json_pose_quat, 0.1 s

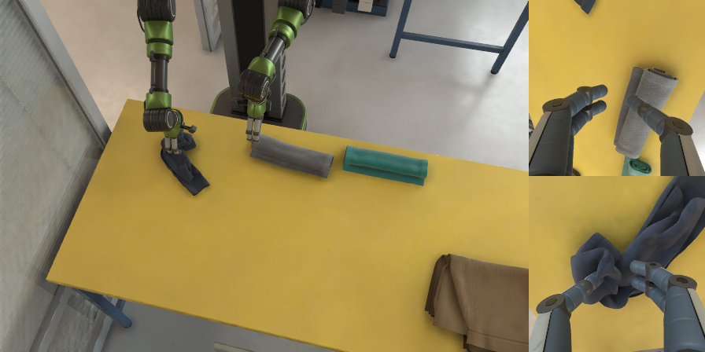R 501 -112 845, 5 0 -100, 100 0 5, 34, tips 0 -26 145, 12 25 147, -12 25 146. L 466 161 942, 37 0 -93, -93 0 -37, 26, tips 0 22 146, 12 -20 147, -12 -21 147. Base. Camera 1323 444 2328, -45 -14 -88, -24 97 -3
{"right": {"position": [0.501, -0.112, 0.845], "rotation": [0.019, 0.707, 0.706, 0.019], "gripper": 0.034, "thumb": [0.000, -0.026, 0.145], "index": [0.012, 0.025, 0.147], "middle": [-0.012, 0.025, 0.146]}, "left": {"position": [0.466, 0.161, 0.942], "rotation": [0.135, -0.693, 0.695, -0.134], "gripper": 0.026, "thumb": [0.000, 0.022, 0.146], "index": [0.012, -0.020, 0.147], "middle": [-0.012, -0.021, 0.147]}, "base": [0.000, 0.000, 0.000]}

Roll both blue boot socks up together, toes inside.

{"right": {"position": [0.509, -0.112, 0.845], "rotation": [0.029, 0.707, 0.706, 0.028], "gripper": 0.035, "index": [0.012, 0.026, 0.146], "middle": [-0.012, 0.026, 0.146]}, "left": {"index": [0.012, -0.021, 0.147]}}
